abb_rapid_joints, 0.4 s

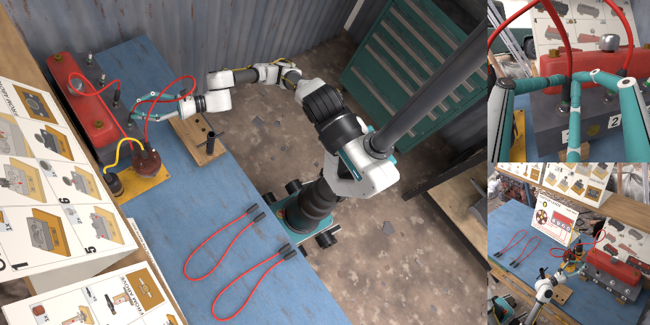R joints 160 134 -141 131 -161 36 -23, 582 -489 176, 97 -24 -1, -21 -84 -51, 12, tips 0 -12 198, 13 4 198, 8 8 193. Torso joints 275. Camera 664 140 1218, -29 -28 -91, -87 47 13
MoveAbsJ [159.9,134.0,-141.3,131.0,-161.1,35.5,-23.3], vmax, fine, tool0;
g_MoveTo 12.0;
Set_thumb [0.0,-12.4,198.3];
Set_index [12.8,4.1,198.4];
Set_middle [8.2,7.8,192.7];
Set_torso [275.3];

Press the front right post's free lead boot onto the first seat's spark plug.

MoveAbsJ [160.0,133.8,-141.2,130.8,-161.1,35.4,-23.3], vmax, fine, tool0;
g_MoveTo 33.9;
Set_thumb [0.0,-23.4,199.3];
Set_index [19.1,11.5,199.2];
Set_middle [-21.7,12.3,200.3];
